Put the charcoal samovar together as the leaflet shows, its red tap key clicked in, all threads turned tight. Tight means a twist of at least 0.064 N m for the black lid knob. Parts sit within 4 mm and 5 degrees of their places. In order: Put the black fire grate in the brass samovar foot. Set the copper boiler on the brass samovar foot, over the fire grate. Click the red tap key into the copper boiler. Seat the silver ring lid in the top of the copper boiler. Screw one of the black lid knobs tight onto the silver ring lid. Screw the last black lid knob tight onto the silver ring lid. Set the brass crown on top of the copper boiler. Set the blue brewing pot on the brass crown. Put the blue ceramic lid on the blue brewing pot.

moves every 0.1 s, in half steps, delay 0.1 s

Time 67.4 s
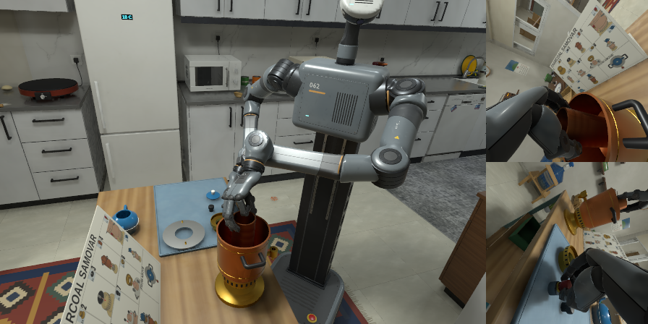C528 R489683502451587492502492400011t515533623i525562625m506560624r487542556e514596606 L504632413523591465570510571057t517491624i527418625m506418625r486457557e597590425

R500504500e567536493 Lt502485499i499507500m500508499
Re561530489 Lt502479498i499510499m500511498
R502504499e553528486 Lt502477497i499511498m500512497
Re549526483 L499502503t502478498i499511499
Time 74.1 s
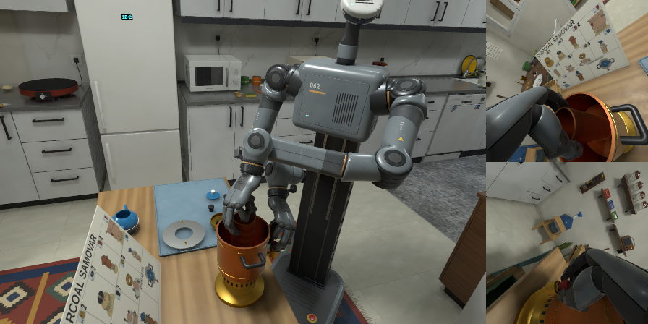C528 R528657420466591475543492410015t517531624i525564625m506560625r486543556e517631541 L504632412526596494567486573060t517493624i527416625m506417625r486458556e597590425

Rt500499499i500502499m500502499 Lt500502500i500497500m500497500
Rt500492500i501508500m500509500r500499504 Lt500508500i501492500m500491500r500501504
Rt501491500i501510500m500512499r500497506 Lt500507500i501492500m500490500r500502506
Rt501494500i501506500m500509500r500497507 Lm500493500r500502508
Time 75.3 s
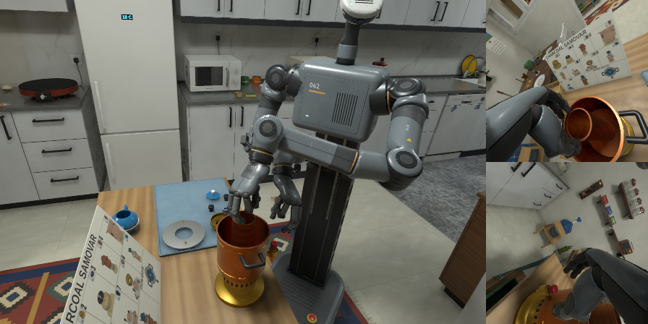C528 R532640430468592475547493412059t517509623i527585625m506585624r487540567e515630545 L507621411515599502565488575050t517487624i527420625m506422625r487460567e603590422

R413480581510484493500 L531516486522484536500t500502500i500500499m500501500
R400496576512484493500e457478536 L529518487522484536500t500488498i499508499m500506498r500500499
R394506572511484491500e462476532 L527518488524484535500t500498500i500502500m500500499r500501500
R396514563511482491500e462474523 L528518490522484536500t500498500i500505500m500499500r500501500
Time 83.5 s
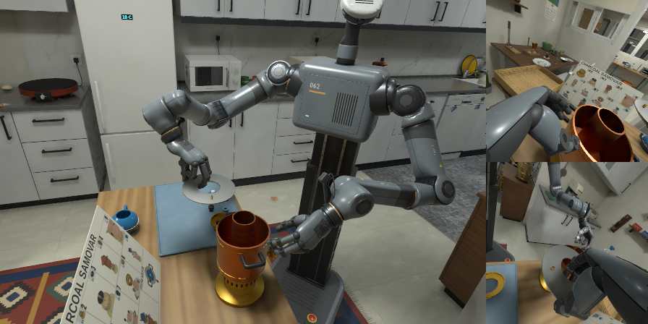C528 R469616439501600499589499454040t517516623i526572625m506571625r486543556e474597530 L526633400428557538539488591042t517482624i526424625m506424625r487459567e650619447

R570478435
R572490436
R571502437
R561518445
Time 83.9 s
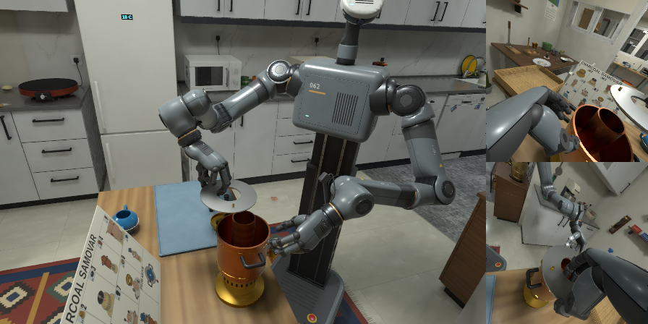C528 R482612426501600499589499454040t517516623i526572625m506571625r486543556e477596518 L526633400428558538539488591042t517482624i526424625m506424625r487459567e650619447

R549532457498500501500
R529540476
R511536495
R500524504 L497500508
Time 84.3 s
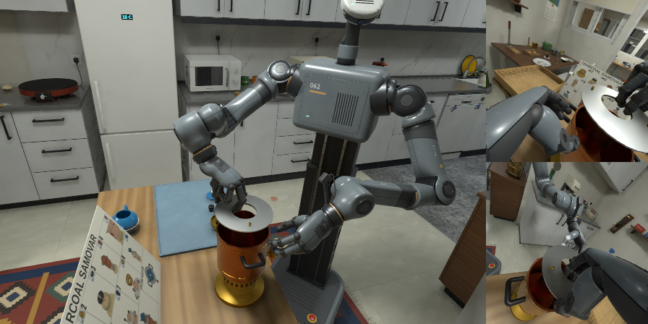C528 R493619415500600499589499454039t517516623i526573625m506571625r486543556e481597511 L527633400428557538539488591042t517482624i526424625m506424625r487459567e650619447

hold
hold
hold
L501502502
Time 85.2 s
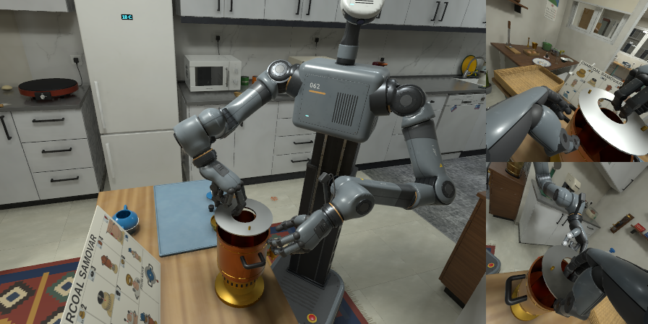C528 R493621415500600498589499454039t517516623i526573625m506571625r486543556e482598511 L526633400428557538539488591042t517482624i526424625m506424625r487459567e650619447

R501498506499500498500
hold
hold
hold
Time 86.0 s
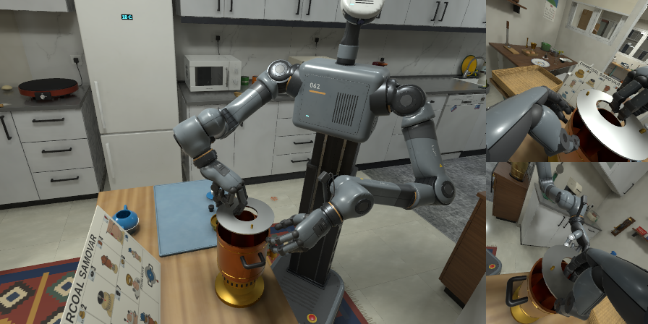C528 R494621416502600498590497457038t516516623i526572624m506571625r487542557e482599511 L525632401427557539540489591042t517482624i526424625m506424625r487459567e650619447

R503514507r500501499 L488492512
R501518506499498498500 L491494508
R500516504
R500512504t505543485i498479494m500476490
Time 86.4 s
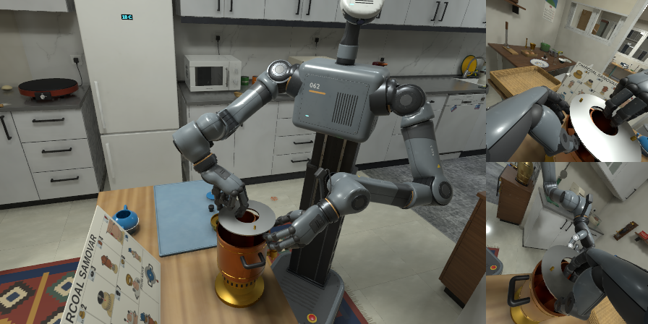C528 R495624417504600497592495461038t516516624i526571625m506570625r486543556e482600511 L523630402427557539540489591042t517482624i526424625m506424625r487459567e648620447

R500506504t501516498i499493499m500491498
Rt500499500i500501500m500501500 Lt500501500
Ri500501500m500501500
Rt500499500i500502500m500502500 L498502505
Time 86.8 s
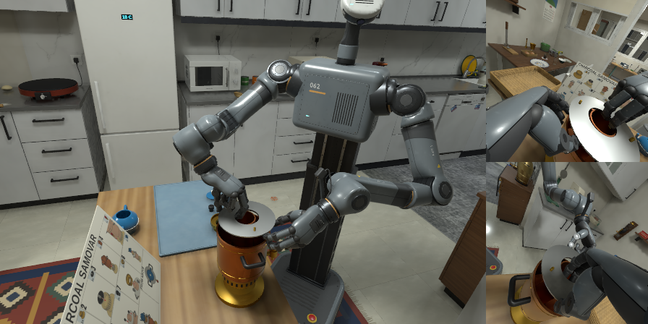C528 R495625417505600497592495461041t515514624i526572625m506571626r486543556e483600512 L524630402427557539540489591042t517482624i526424625m506424625r487459567e648620447

Rt500499500i500503500m500502500
Rt501496499i501506500m500505499r500499502
R500502504t501494499i501510500m500510499r500498506
Rt501497500i501508500r500497506
Rt501500500i500503500m500505500r500498507
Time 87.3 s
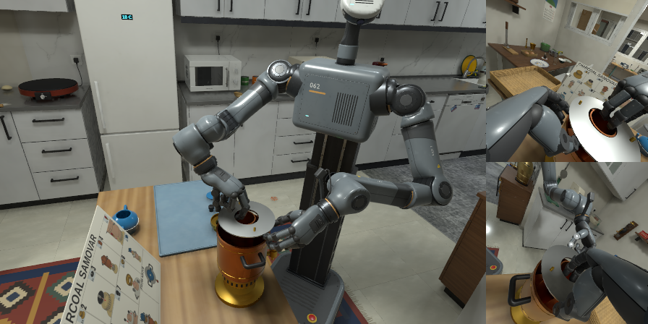C528 R495625417505600497592495461052t516509623i526579625m506577625r487542558e483600512 L523630402427557539540489591043t517483624i526424625m506424625r487459567e648620447

Rt501503501r500499505
R498500505501504502500
R496500506501508502500t500502500r500500502 Lt500499500
R494498507498508495500
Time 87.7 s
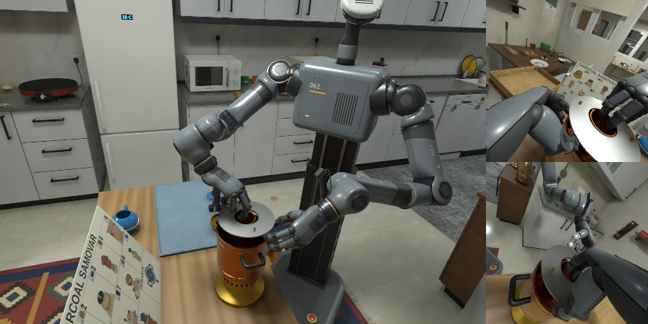C528 R495625417504600497591495460055t517510624i527582625m506582625r487540566e483600512 L523630402427557539540489591043t517483624i526424625m506424625r487459567e648620447

R492496508493508488500t500498500i500503500m500503500
R493496509488506477500t500497500
R493496509483502466500
R492496508481500462500
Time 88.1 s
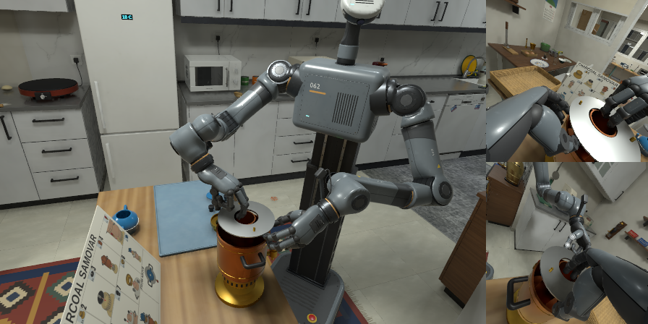C528 R494624417512599492588486455058t517509624i527584625m506584625r487540566e483603515 L524630402427557539540489591042t517482624i526424625m506424625r487459567e648620447

R491498508480500463500t500497500i500503500m500503500 Lt500501500
R491498508479500461500t500493500i501507500m500507500
R491498508481500462500
R491498508481500462500
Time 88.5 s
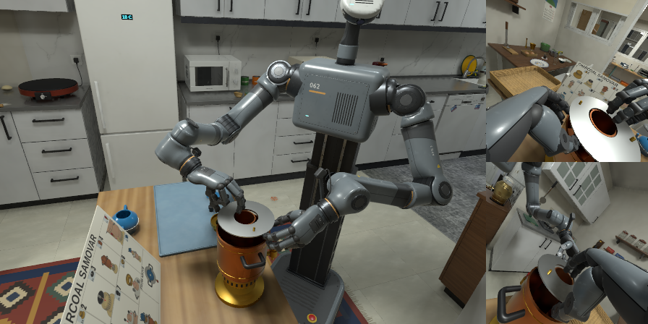C528 R493623418539590478580455460065t517506624i527588625m506588625r487540566e485607518 L523630402427557539540489591042t517483624i526424625m506424625r487459567e648620447

R492498508481498462500
R496498506483498466500
R502496504485500470500
R507496501489500479500
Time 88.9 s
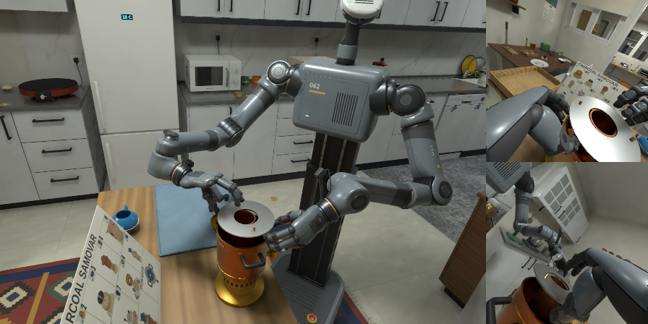C528 R492621418559574468566433467073t517502624i528591625m506592625r487540566e488610517 L523630402427557539540489591043t517483624i526424625m506424625r487459567e648620447

R511498500493500490500
R507498501498500495500
hold
R499500503500500500500
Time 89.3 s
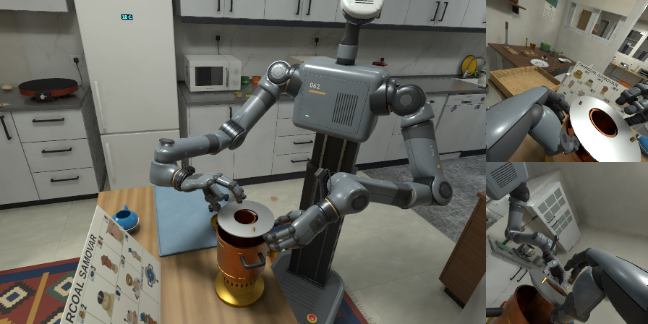C528 R494620418568563463557422472073t517501624i528592625m506592625r487540566e491611516 L524630402427557539540489591043t517483624i526424625m506424625r487459567e648620447

hold
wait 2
R500500504 L498502505
R500498504 L496502506
R499496503t500501500 L494502507
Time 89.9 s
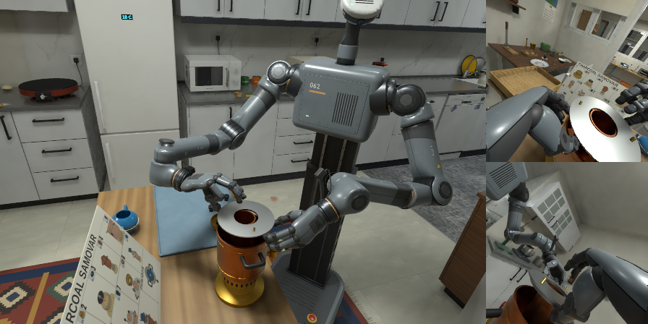C528 R494620417568563464557422472074t517501624i528592625m506592625r487540566e491611516 L523630402427557539540489591043t517483624i526424625m506424625r487459567e648620447

R499494503501502502500 L494502507
R500492504 L496506506t500499500
R501490506 L496508506
R500490504497502499500t500503500 L496508506500502500500
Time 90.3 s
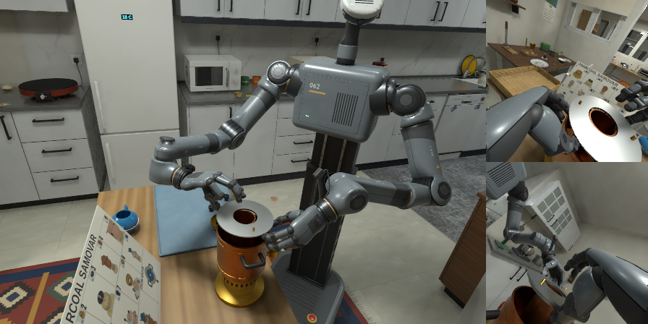C528 R493619417567564463557423471075t517500623i528592625m506592625r487540566e490611516 L523631402427557539540489591043t516483624i526424625m506424625r487459567e647620447

R498494505 L495504504
R496498506500502500500 L493502505500502500500t501500500
R494502507 L490502507
R494508507500502500500 L492502506500502500500
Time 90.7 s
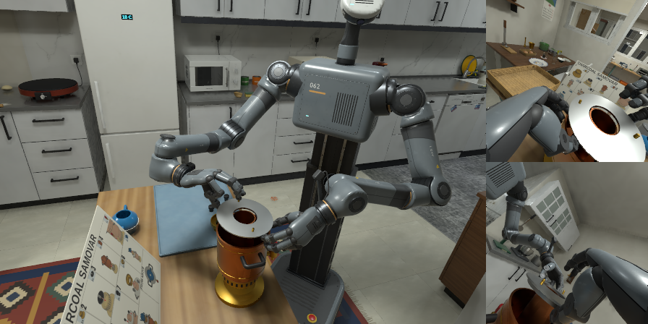C528 R493617418567564462557423471074t517501623i528592625m506592625r487540566e490611517 L522632402428557539541489591042t516482624i526424625m506424625r487459567e647620446

R496512506
R498514505t500503501 L498502505t501500500
R502516504
R502516504 L498506505
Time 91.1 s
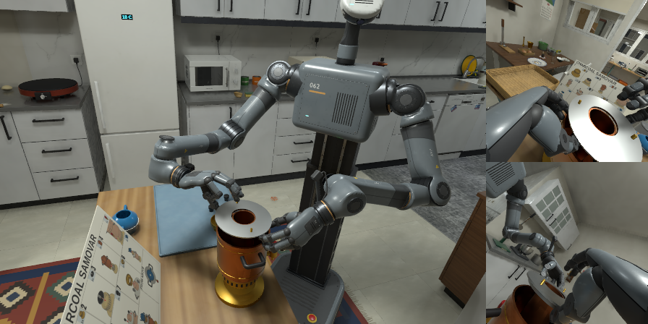C528 R492619418567564462557423470073t517502623i528592625m506592625r487540566e490611517 L521632403428556540542489590043t517483624i526424625m506424625r487459567e646620446

R502516504t501503500 L498508505t501499500
R502514504 L498508505i500501501
R502510504 L498508505
hold
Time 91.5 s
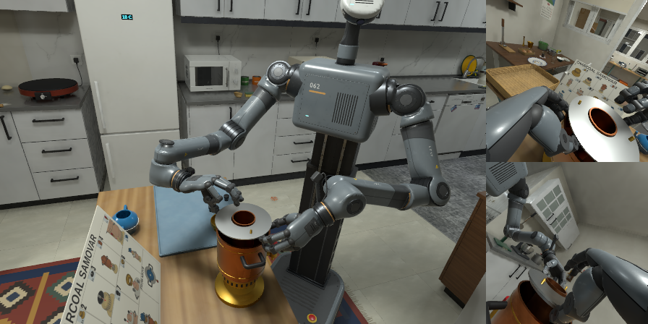C528 R492622418567564462557423470073t517502624i528592625m506592625r487540566e491612517 L521633402428556540541489590042t517482624i526424625m506424625r487459567e646620446

Li500501500
Rt500503500 Lt501500500
Li500501499
hold
R502502504t499503501 L498504505
R502506504 L500506504499500498500
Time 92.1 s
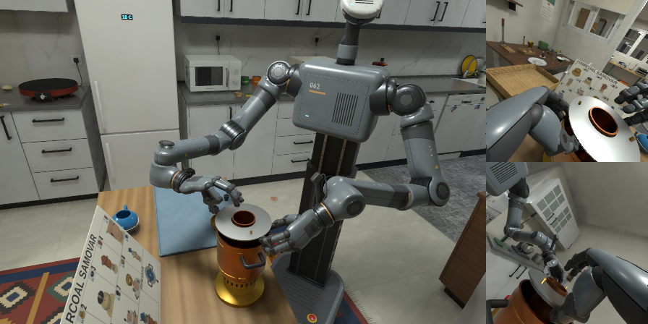C528 R492623418567564462557423470073t517502623i528592625m506592625r487540566e491612517 L521634402428556540541489590042t517483624i526424625m506424625r487459567e646620446

R502510504499500498500 L501510506
R502510504 L501510506
R498508505t500503500 L502510504t501499500
R496508506 L503508503497500499500
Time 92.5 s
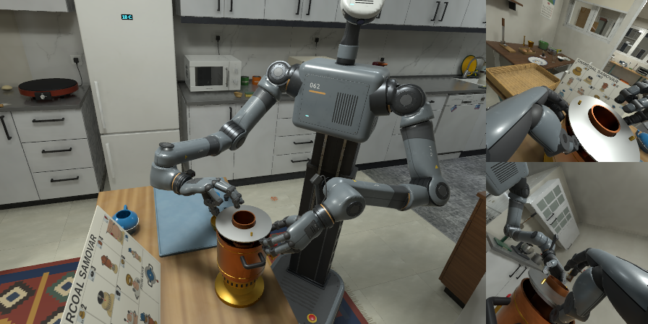C528 R492624418567564461556423470073t516501624i528592625m506592625r487540566e491612517 L521635403428557540541488590042t517483624i526424625m506424625r487459567e646620447

R494508507 L504508500
R492508508 L506508499i500499500
R492510508t500499500 L506510499
R494510507t500497500 L504510500
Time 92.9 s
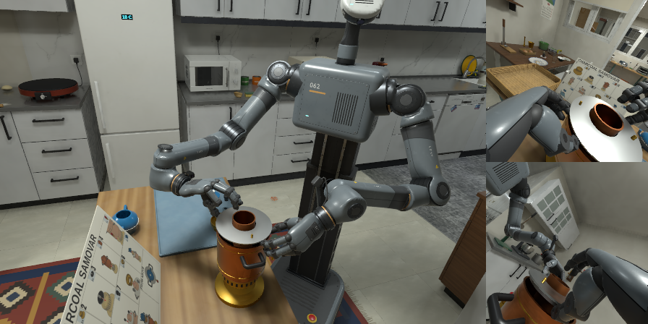C528 R491626419567563461556423470069t516506624i528592625m506592625r487540566e491612517 L523637402428558540541489590042t517482624i526424625m506424625r487459567e647620447

R496508506t501498500 L504508500
R494506507 L505508502t500500499
R492504508 L507508501t499500500
R491504510 L509506500
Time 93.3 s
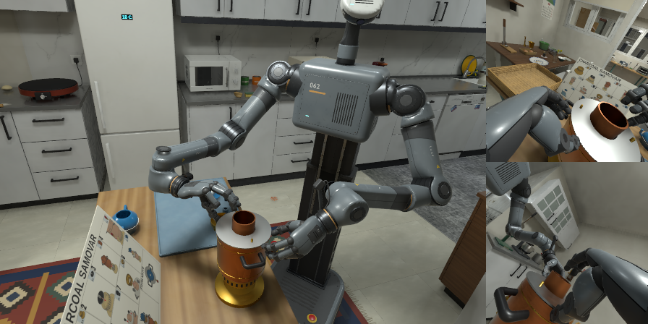C528 R490628419567563461556423470073t517502624i528592625m506592625r487540566e491612516 L524638401428557539541489591042t518482623i526424625m506424625r487459567e648620448

R488502512 L512500497
R483498512 L514496496
R485494511 L514494496
R489494509 L510496498
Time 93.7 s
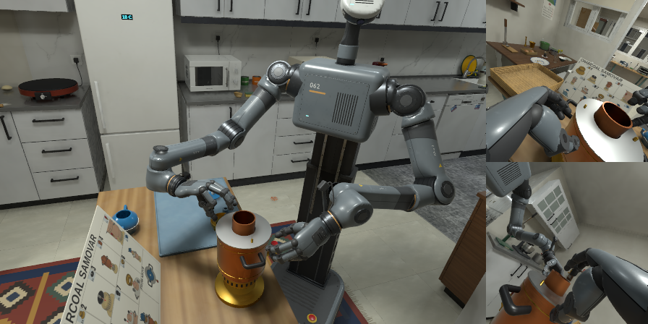C528 R488628421567563461556423470073t517502624i528592625m506592625r487540566e490611517 L527638400428558539541489591042t517482624i526424625m506424625r487459567e651619447

R494496507 L505498502
hold
hold
R500502504
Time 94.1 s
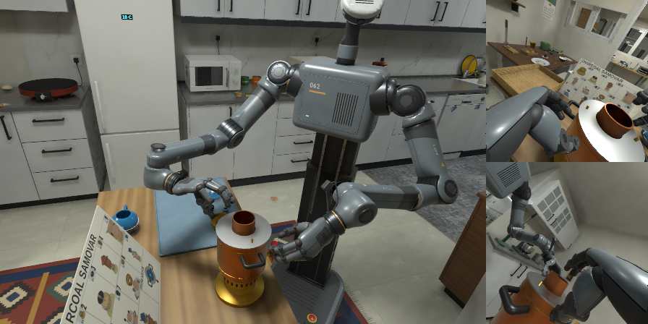C528 R486627421567563461556423470073t517502624i528592625m506592625r487540566e489610517 L528637399428558539541489591042t517482624i526424625m506424625r487459567e652618447

hold
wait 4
Re490486491
Re474474500
Re465466504
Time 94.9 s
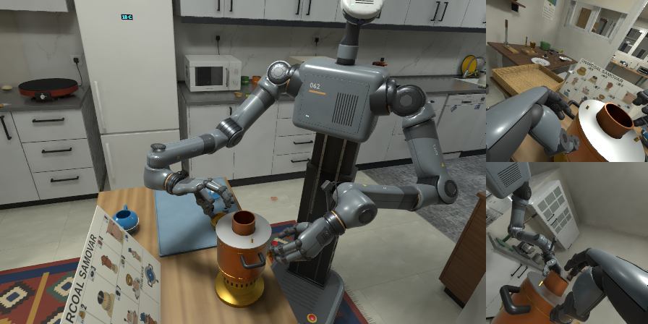C528 R486627421567564462556423470073t517502624i528592625m506592625r487540566e488610518 L528638399428557539541489591042t517482624i526424625m506424625r487459567e652619447

R496502506e464460503
R496502506e466458497
R497500503e472456490
Re475454487
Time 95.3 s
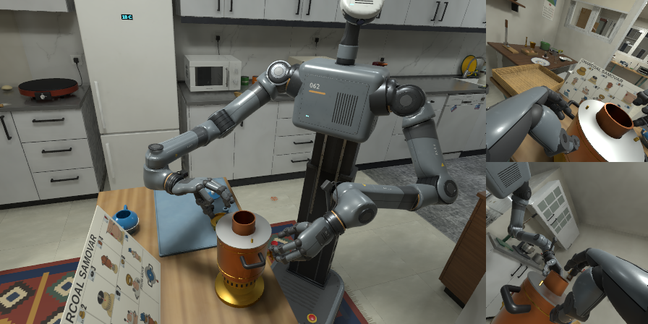C528 R486627421567563462556423470073t517502624i528592625m506592625r487540566e480603522 L528637399428558539541489591042t517482624i526424625m506424625r487459567e652619447

Re478454484 L498502505
R498500505500502500500e478454484 L498502505
Re480454480
Re485456476
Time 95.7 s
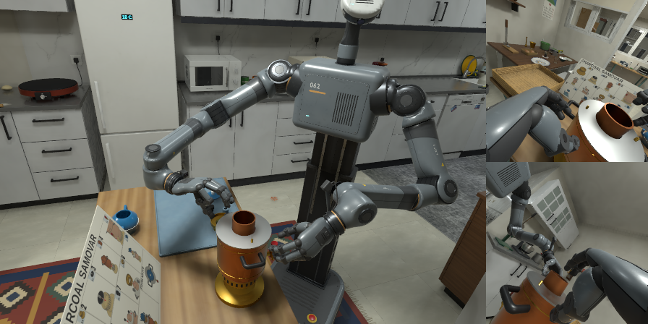C528 R486627421567563461556423470073t517502624i528592625m506592625r487540566e474594523 L528637399428558539541489591042t517482624i526424625m506424625r487459567e652618447

R498502505
hold
hold
hold
R476482515i500499500m500498500 L499472507500498500500t500498500i500501500m500502500
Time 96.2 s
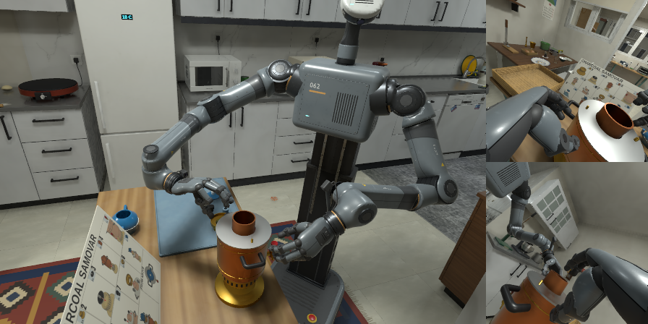C528 R486627422567563461556423470073t517502624i528592625m506592625r487540566e471589522 L528637399428557539541489591042t517482624i526424625m506424625r487459567e652618447

R448468531499498503500t500506500i499494500m500493500e501498493 L495446513498492496500t500493500i499507500m500507500
R430476555500494509500t500511500i499489500m500488500e501504497 L488446533492480491500t500488500i499511500m500512500
R426496576502488514500t500511500i499489500m500488500e500498500 L482462554488466488500t500489500i499512500m500512500
R436514593504486520500t500510500i499489500m500488500 L480476563485456487500t500489500i499512500m500512500
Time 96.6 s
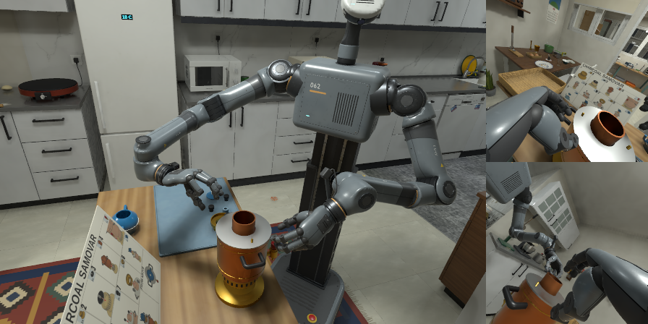C528 R477622427566565463559424471062t517507624i527586625m506586625r487540566e470589525 L528629401427560533534490593030t517476624i526429625m506430625r487459567e650620448

R454530605505484522500t500509500i500495500m500495500 L480482563485456487500t500497499i500502499m500502499
R473542608506484524500i499495500m500495500 L479490557486466489500t502479493i499510497m500510496r500500498e454522531
R485546605504482524500t500502500i500496500 L484498544490476491500t500498500i500504500m500503500r500501500e469512518
R498550601505480526500t500502499i500497499m500497499 L491504526496486495500t500500501i500502501e486504508
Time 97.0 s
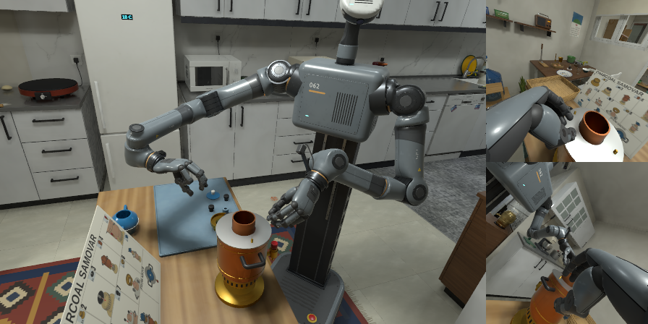C528 R467627445559575470571434475042t517517624i526577625m506575625r487540566e468587535 L524624411427568508507497600012t517467623i525438624m506439624r487459567e638628460

R505554601506480528500t500513497i499492498m500493498r500501498 Lt499506502i500497501m500498501r500500501
R509556601506480528500t500501500i500499500m500501500r500501500 Lt502482493i499509497m500509496r500499498
R512558602505480526500i500501501m500502501r500500501 L501502502t500500501i500501500m500500501r500499500
R515558600505480526500e501472556 Lt501493498i500504499m500503499r500500499
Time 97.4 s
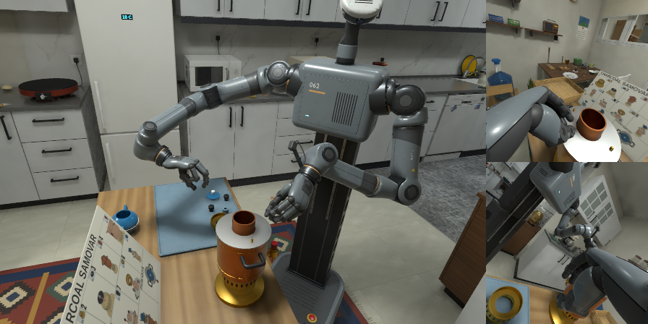C528 R466639470544588482587453485027t517526622i526570624m506570624r487541565e467584551 L522625415429571499499500600000t517460622i524443624m506444623r487460566e635629461

R518560601506480528500 Lt499508503i500498501m500496502r500500501
R522560601506482528500 L496500506m500497501
R528562599505482526500
R531562596504482524500
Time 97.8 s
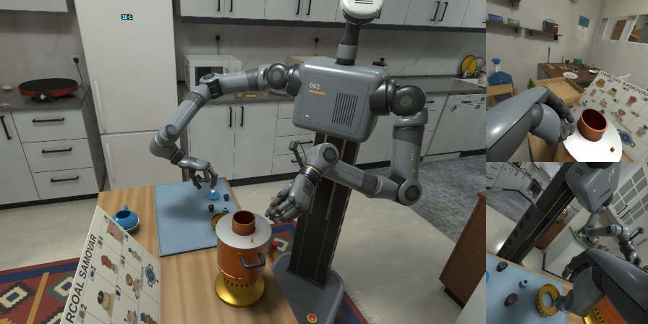C528 R470651489529595490596471496036t517520624i526573625m506573625r487540567e468577566 L523625414429571499499500600000t517459622i524444624m506445624r487459566e635629461

R534564594504482524500
R538564588505484522500
R542564582504486520500e507478521
R543556569503488516500e506486515
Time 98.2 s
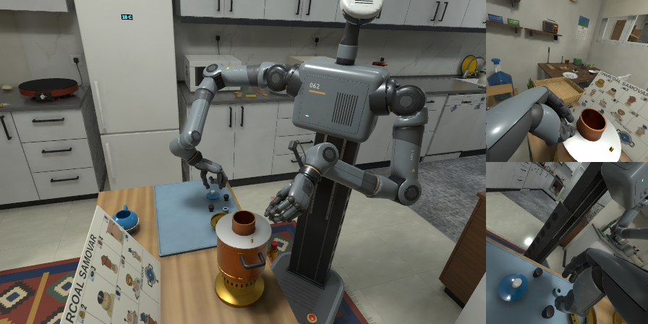C528 R476664509511599496599489508036t517520624i526573625m506573625r487540567e471570576 L522625415429570499499500600005t516464624i524443624m506443625r487459566e635629461

R540546557501490513500e505492511
R534534538
R526526526502498504500
R512514512
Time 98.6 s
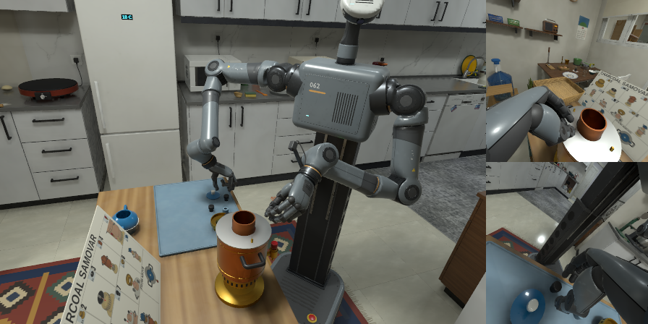C528 R486676523500600498599500516036t517520624i526573625m506573625r487540567e472567579 L523625415429571499499500600005t516464624i524443624m506443625r487459566e635629461

hold
hold
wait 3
R497504503
hold
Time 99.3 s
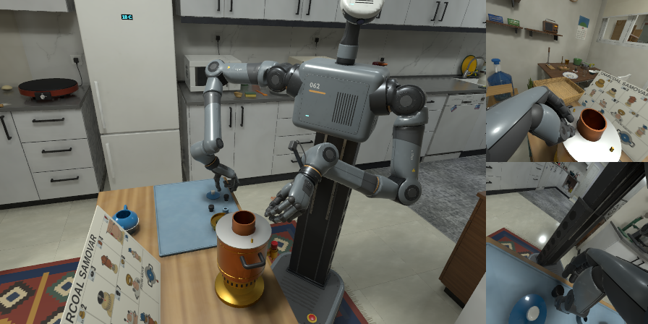C528 R487677524499600499599501516036t517520624i526573625m506573625r487540567e472567580 L523625415429570499499500600005t516464624i524443624m506443625r487459566e635629461

hold
hold
R503510501
R506520499501500497500
R507530497
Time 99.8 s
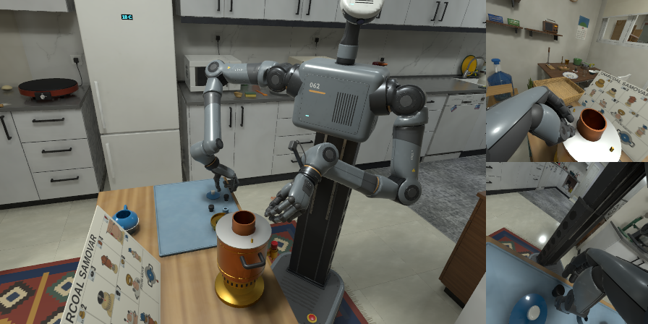C528 R487678524499600499599501516036t517520624i526573625m506573625r487540567e473568579 L523625415429570499499500600005t516464624i524443624m506443625r487459566e635629461

R505536498
R503532501
R501522502
R499512503
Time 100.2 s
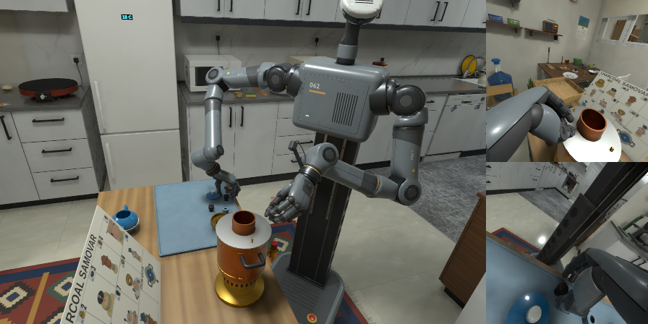C528 R489684523501600500599499516036t517520624i526573625m506573625r487540567e473575579 L522625415429571499499500600005t516464624i524443624m506443625r487459566e635629461

hold
hold
Rt500504500i500496500m500497500
Rt500506500i499494500m500495500
Ri499493500m500494500
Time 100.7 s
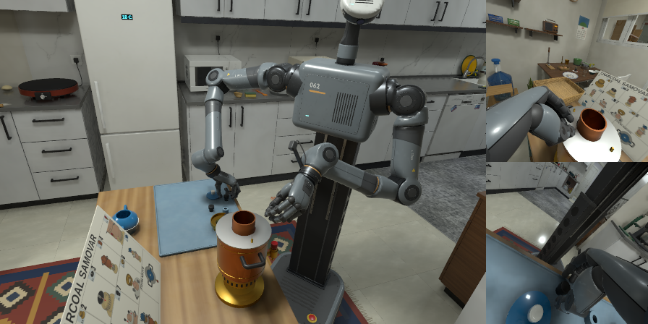C528 R489686523500600499599500516035t517521624i526572625m506573625r487540567e473576578 L523625415429570499499500600005t516464624i524443624m506443625r487459566e635629461

Rt500505500i499494500m500494500
Rt499504500m500495500
Rt500503499i500496499m500498499
Rt501515496i499491497m500493497r500500497
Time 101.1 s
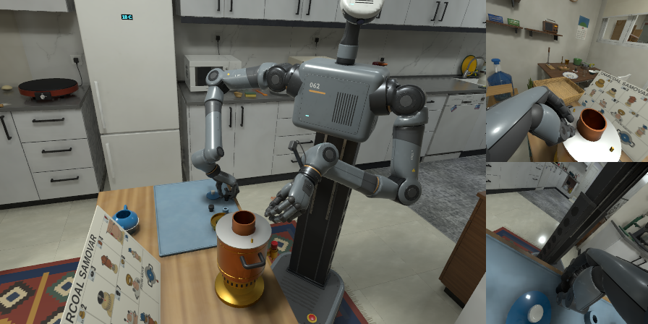C528 R489686523500600499599500516021t517527624i525564625m506566625r487540567e473576578 L523625415429570499499500600005t516464624i524443624m506443625r487459566e635629461

Rt502520493i499488496m500491496
Rt501514496i499491497m500494498r500500497
Rr500500497
Rt502511497i499491498m500496499r500500497
